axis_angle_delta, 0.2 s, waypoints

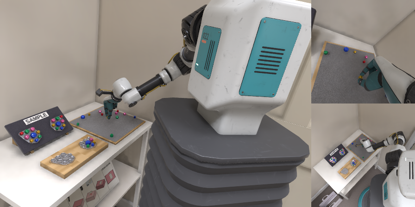R 234 -592 53, 0 0 -100, 32 -95 0, 0, tips 15 35 124, 16 57 126, 7 44 63, -10 42 57, -22 41 51. Base. Camera 316 467 591, -27 -88 -38, -96 23 15

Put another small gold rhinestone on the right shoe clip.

position: 2.4 4.8 1.1; rotation: 0.02 -0.02 -1.00 2.8; thumb: 0.2 1.2 -0.4; index: 0.2 -1.2 -0.4; middle: 0.0 0.1 -0.1; ring: -0.1 0.1 -0.1; little: 0.1 0.0 0.1
base: 0.0 0.0 0.0
